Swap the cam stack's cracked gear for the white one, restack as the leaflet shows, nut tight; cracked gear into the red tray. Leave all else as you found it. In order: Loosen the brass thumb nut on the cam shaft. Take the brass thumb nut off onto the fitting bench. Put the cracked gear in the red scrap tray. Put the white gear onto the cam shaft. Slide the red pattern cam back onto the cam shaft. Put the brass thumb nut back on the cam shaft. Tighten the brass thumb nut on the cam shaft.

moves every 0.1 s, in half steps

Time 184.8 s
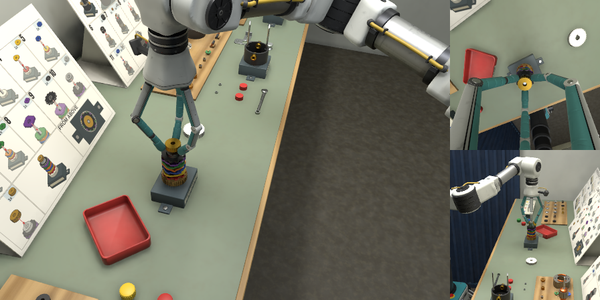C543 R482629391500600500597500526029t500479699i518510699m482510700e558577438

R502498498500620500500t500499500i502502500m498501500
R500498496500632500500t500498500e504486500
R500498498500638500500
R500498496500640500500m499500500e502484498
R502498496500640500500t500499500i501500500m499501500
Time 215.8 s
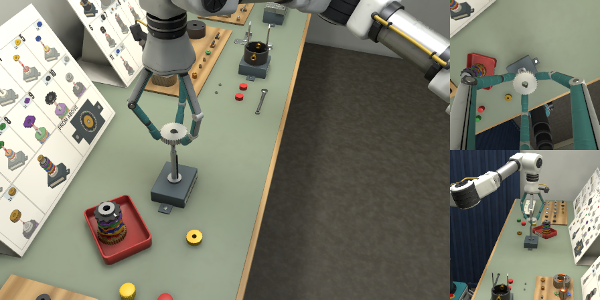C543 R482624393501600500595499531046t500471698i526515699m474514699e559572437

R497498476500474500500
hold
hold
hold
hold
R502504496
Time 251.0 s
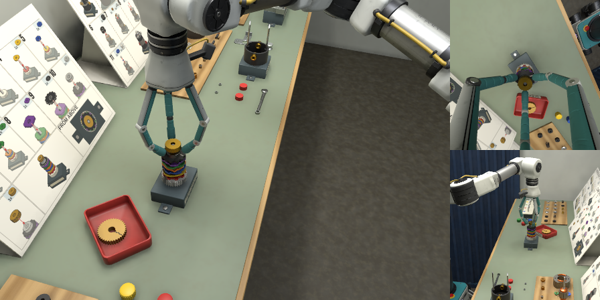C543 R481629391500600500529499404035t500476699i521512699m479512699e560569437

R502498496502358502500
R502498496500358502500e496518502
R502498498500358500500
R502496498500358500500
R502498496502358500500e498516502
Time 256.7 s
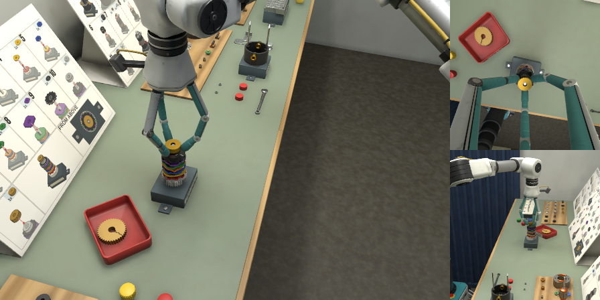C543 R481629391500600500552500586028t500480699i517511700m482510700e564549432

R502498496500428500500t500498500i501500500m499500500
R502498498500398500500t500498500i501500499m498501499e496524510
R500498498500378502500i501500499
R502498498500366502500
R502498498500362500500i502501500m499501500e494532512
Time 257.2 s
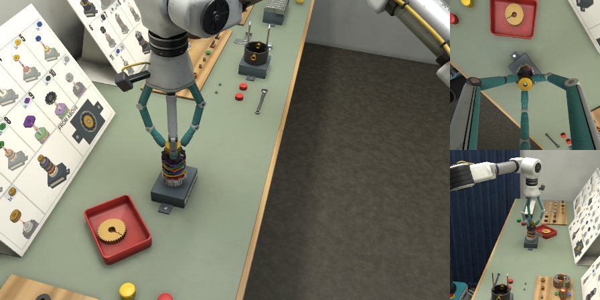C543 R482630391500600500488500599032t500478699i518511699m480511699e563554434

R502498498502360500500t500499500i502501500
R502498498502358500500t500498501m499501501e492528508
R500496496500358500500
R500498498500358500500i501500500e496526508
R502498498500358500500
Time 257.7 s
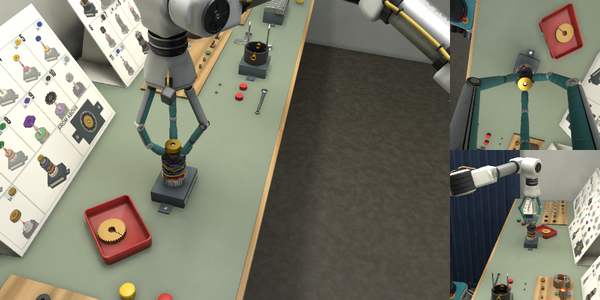C543 R481629391500600500406500534036t500476700i521512699m479512700e562560435

R502498498500358500500
R502498496500358500500e494522508
R500498496500358500500
R500496496500358500500
R502496498502358500500e496526506
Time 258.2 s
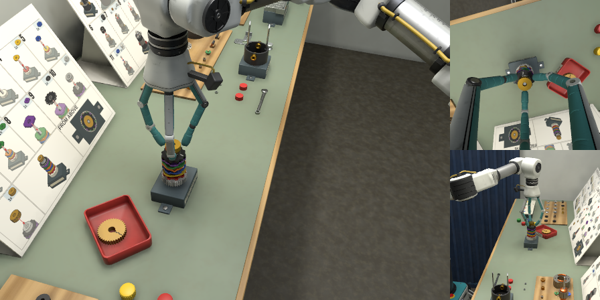C543 R481629391500600500421500439036t500476700i521512699m479512700e561564437

R502498498502358500500
R502498498500358500500e500520506
R502498496500358500500
R500498498500358500500
R502498496500358500500e498520504
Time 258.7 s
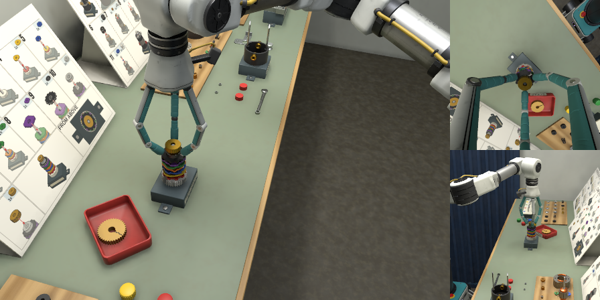C543 R482630391500600500510500400036t500476700i521512699m479512700e560569437

R502498498500358500500
R500496498500358502500
R502498498500358502500e496516502
R502498498500360502500
R502498496502360500500
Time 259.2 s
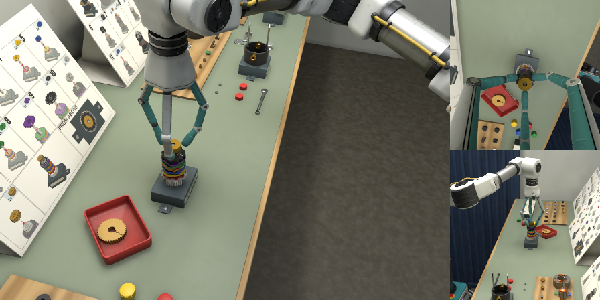C543 R482629391500600500589500455036t500476700i521512699m479512700e560572438

R502498496502358500500e494518500
R500498496500360500500
R500496498500376500500
R502496498500398500500e500510502
R502498496500432500500
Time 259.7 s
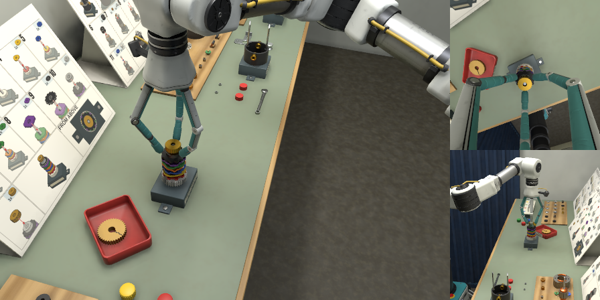C543 R481629391500600500592500540036t500476700i521512699m479512700e559575438

R502498496
hold
hold
hold
hold
R502498498500506500500t500505500i496498501m505498500
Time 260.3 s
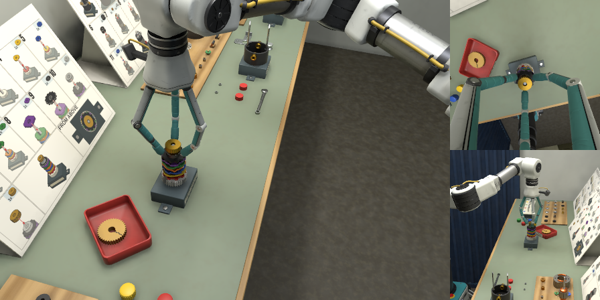C543 R482629391500600500587500549036t500476700i521512699m479512700e559575438

R502498498500512500500
R502498498500520500500t500504500i496498500m504498500
R500498498500530500500t500505498i495497498m506497498
R500498498500554500500t500511496i487493495m513492495
R500498498502580500500t500516494i480489492m519488492
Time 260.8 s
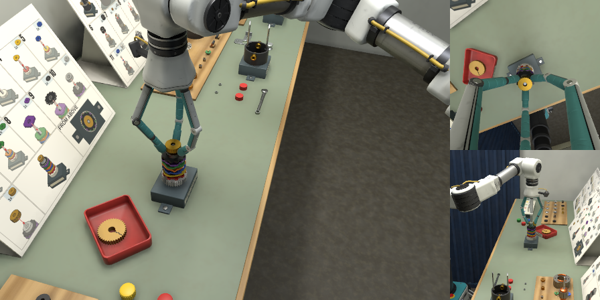C543 R481630391500600499594500533026t500481699i517510699m484510699e559575438

R502496498502608500500m519487492e504488500
R502496498502624500500
R502496498500634502500i481488492
R502496498500638502500e504484500
R502496498500640500500
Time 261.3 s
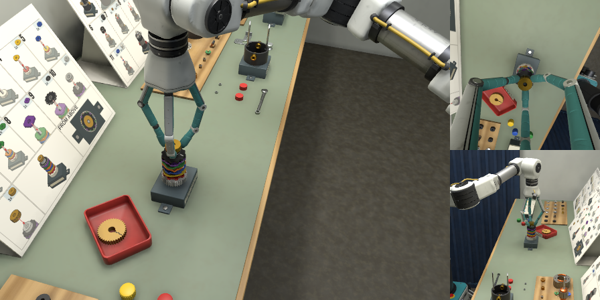C543 R481630391500600500587500451024t500482698i516510699m485510699e559573438

R502496498500640500500
R502496498500640500500e504482498
R502496498500638500500
R502496498500638500500
R502496498500638500500e504484498
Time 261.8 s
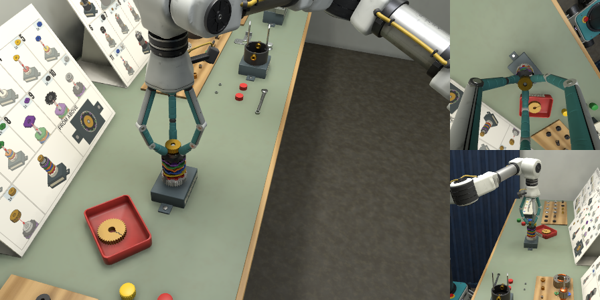C543 R481630391500600500508500400024t500482698i516510699m485510699e560569437

R502496498500640500500
R502496496500640500500
R502496496500640500500e502482496
R502496496500640500500
R502496496500640500500e504478496
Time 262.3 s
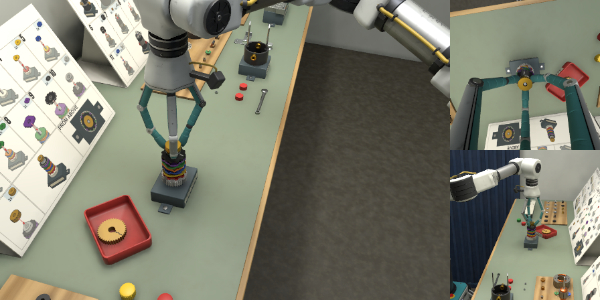C543 R481630391500600500415500447024t500482698i516510699m485510699e561565437

R502496496500640500500m518486492
R502496496500638500500e504480494
R502496496500638500500
R500496498500638500500e504480494
R502496498500640500500
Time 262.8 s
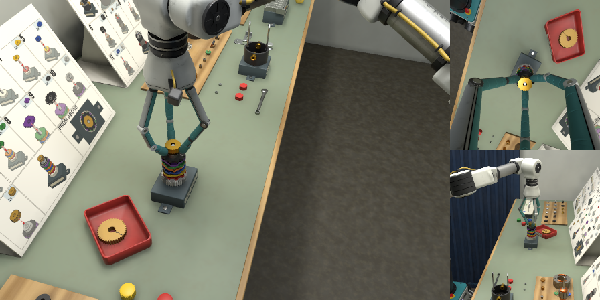C543 R481630391500600500405500532024t500481698i516510699m485509699e562561436

R502496496500640500500e504476492
R502496496500640500500
R502496496500640500500
R500496496500640500500e504478492
R500496496500640502500
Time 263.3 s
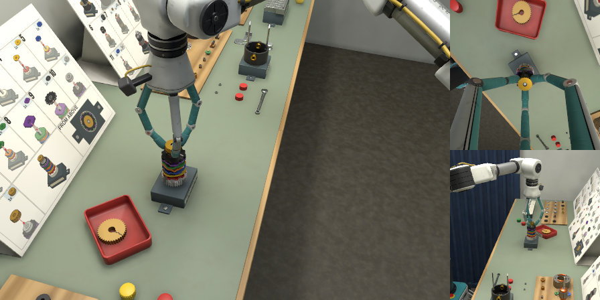C543 R482630391500600500485500599024t500481698i516510699m485509699e563556434

R500496496500636502500e506472490
R500496496500622500500
R500496498500602500500
R500496498500566500500
hold
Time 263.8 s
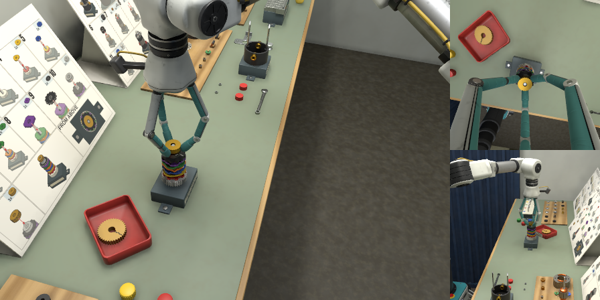C543 R482630391500600500552500585024t500482698i516510699m484509699e564551432

R500496498500514500500
hold
hold
hold
R500496498500492500500t500507498i490494497m509493497
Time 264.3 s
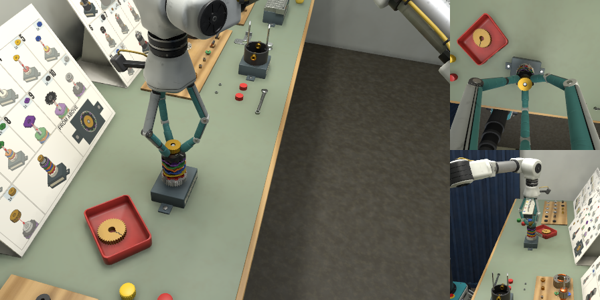C543 R482630391500600500558500582024t500482698i516510699m484509699e564551432

R500496498500480502500t500501500i500500501m500500501
R502496498500454502500t500499500i501500500m499500500e500506504
R502496498502428500500t500498500i501500500m499501500
R502498496502398500500t500498500i502500499m500501499
R502498496500376500500m500501499
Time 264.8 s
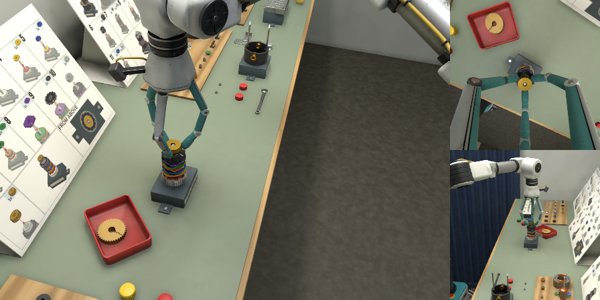C543 R481630391500600500517500599030t500479699i518511699m482511699e563552433

R502498498500364500500i501501500e496532514
R502498498500358500500
R502498498500356500500t500499500i501501500m498501500
R502498496500356500500i502500500e496528510
R502498498500356500500t500498500
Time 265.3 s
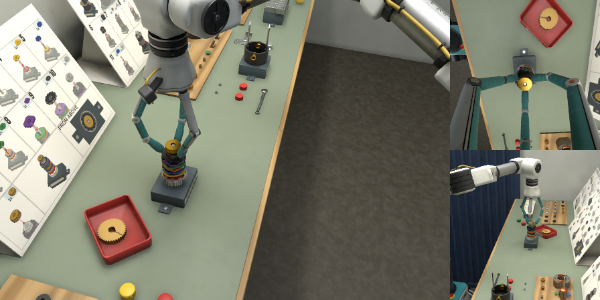C543 R481630391500600500433500574033t500478699i520512699m480512699e562558435

R502498498500354500500t500498501m499500501
R502498496502354500500e494526506
R500498498500354500500i500501500
R500498496500356500500
R502498496500356500500e496524506
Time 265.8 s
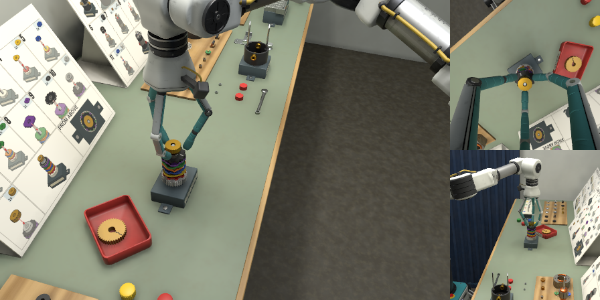C543 R481630391500600500402500481036t500476700i520512699m479512700e561563436

R502496498500356500500
R502496498500354500500
R502498498500354500500e496520504
R500500498500356500500
R500498498502356502500
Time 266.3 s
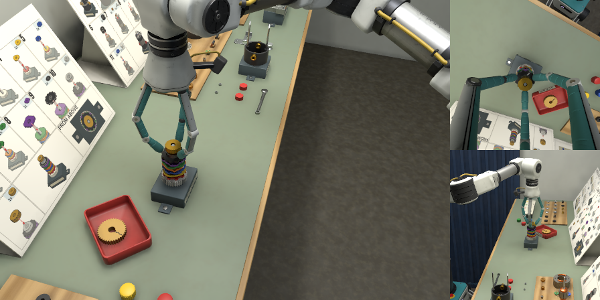C543 R482630391500600500466500406036t500476700i520512699m479512700e560567437

R500496496500356502500e498520504
R502496496500354500500
R502498498500356500500
R502498496502356500500e496520502
R502500498500358500500
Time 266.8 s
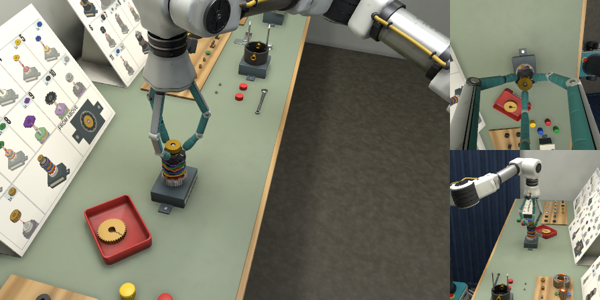C543 R481630391500600500570500429036t500476700i520512699m479512700e559571437

R502496498500374502500
R502498496500396500500e498514502
R500498498500432502500
R500498498502464500500
hold
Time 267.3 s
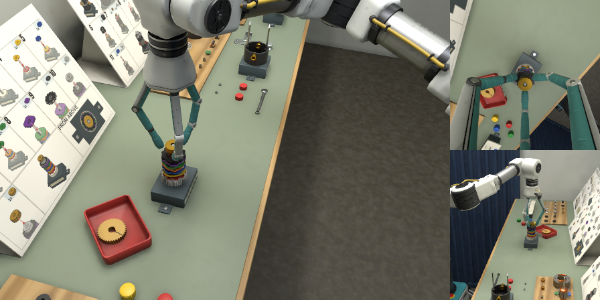C543 R481630391500600500598500479036t500476700i520512699m479512700e559574438

R502496496
hold
hold
R502498498500506500500t500505500i497498501m504498500
R502498498500512500500t500505499i496497499m506497498
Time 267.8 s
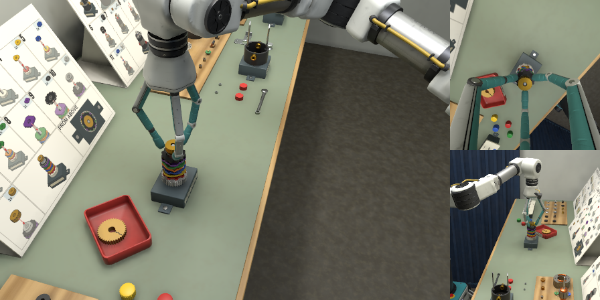C543 R481630391500600500598500479034t500477700i520512699m480511700e559573438

R502498498500520500500t500502500i499499500m502499500
R502498498500530500500t500502500i498499500m502499500
R502496498500554500500t500506498i493496498m507496498e502494500
R502498498500582500500t500506498i494496498m506496498
R502498498500608500500m506495498e504488500
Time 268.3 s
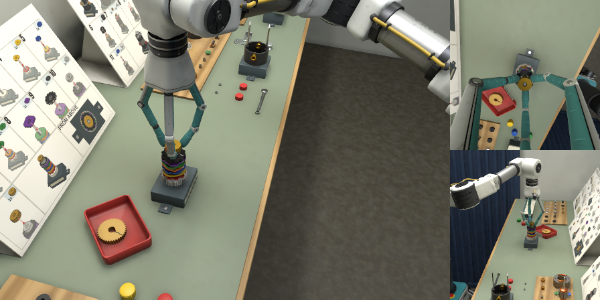C543 R482630391500600500584500445026t500481699i517509699m484511699e559573438

R502498496500626500500t500506498i493497498m507494497
R502496496500638500500t500508498i491496498m509492497e506484500
R502496498500642500500
R502496498500644500500i490496497m509492497e504482498
R500498498500644500500i491497497
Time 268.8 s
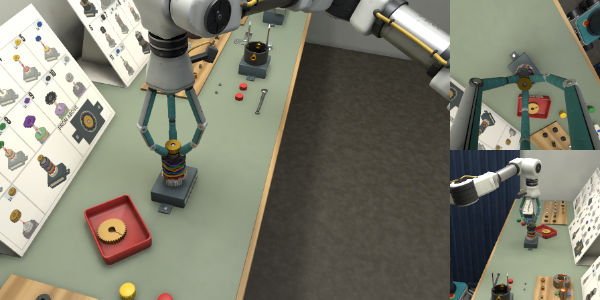C543 R482630391500600500502500400025t500481699i516509699m484510699e560569437

R500496498500644500500t500506499i493497498m507493498e504484498
R500496498500640500500t500505499i494498498m506493498
R502496496500626500500m505494498e502482496
R502498496500606500500t500504499i495499498m504494498
R502498498500584500500t500503499i496499499m503495498
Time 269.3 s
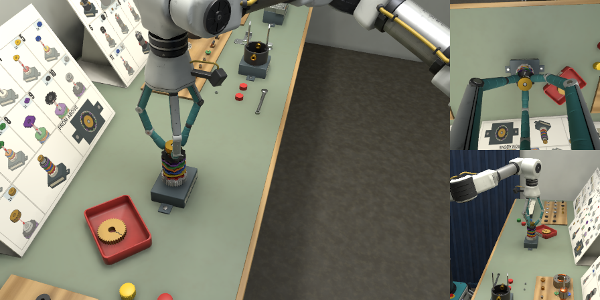C543 R482630391500600500427500431026t500481699i517510699m483510700e561566437

R502498498500564500500i497500499m502495498
R502498498500540500500t500502500m502496499
Rt500505499i494498498m506494498
Rt500508498i490495497m510491497
Rt500507498m509492497
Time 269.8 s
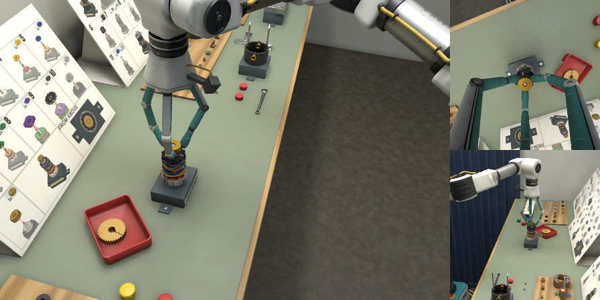C543 R482630391500600500411500455027t500481699i517510699m483510699e561565437

Rt500505498i493497498m507493497
Rt500504499i495498499m505494498
Rt500503499i496499499m504495498
Rt500505499i494498499m506494498
hold
Ri493497498m507493498
Rt500504499i494497498m505494498
Rt500503499i496498498m504495498
Rt500502499i497499499m503496498
Ri498500500m502497499
Rt500505499i494497498m506494498
R502496498500504500500t500509498i488494496m512491496
R502496498500512500500t500511497i486493495m514490495
R502496498500532500500t500510497i487494496m512490495
R502496498502558500500t500507498i490495497m510491497e502488498
R502496498502586500500t500506498i491496497m508492497
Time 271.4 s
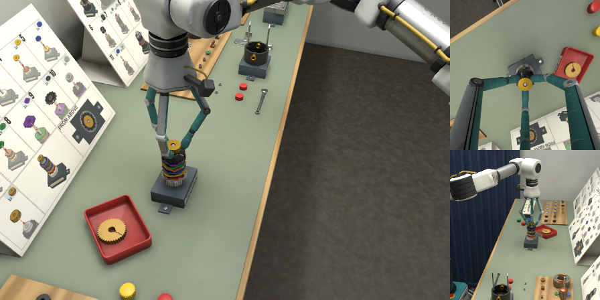C543 R482630391500600500403500474025t500481699i516510699m484510699e561564437

R502496498500606500500t500505499i492496498m507493498
R502498498500620500500t500504499i493497498m506494498e502480494
R502498498500628500500i494497498
R502498498500630500500t500503499i495498498m504495498
R502498498500632500500i495499499e502482494
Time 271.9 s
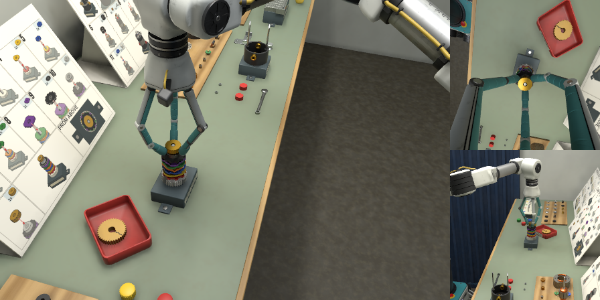C543 R482630391500600500413500549026t500481699i517510699m484510699e562560436

R502498498500624500500
R502496498500610500500t500507498i490497497m507493497
R502496498500590500500t500509497i487495496m510491496e504486496
R502496498500572500500
R502496498500552500500t500509498i487495496m511491496
